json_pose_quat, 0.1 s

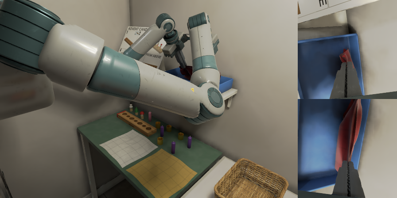R 791 -227 471, 59 0 -80, 80 0 59, 2. L 790 -57 469, 59 0 -81, 81 0 59, 2. Base. Camera -4 -648 705, 62 67 -41, 74 -68 0
{"right": {"position": [0.791, -0.227, 0.471], "rotation": [0.221, 0.671, 0.672, 0.221], "gripper": 0.002}, "left": {"position": [0.790, -0.057, 0.469], "rotation": [0.220, 0.670, 0.674, 0.221], "gripper": 0.002}, "base": [0.000, 0.000, 0.000]}

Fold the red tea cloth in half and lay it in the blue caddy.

{"right": {"position": [0.774, -0.227, 0.458], "rotation": [0.204, 0.676, 0.678, 0.204], "gripper": 0.000}, "left": {"position": [0.774, -0.057, 0.456], "rotation": [0.203, 0.675, 0.679, 0.204]}}
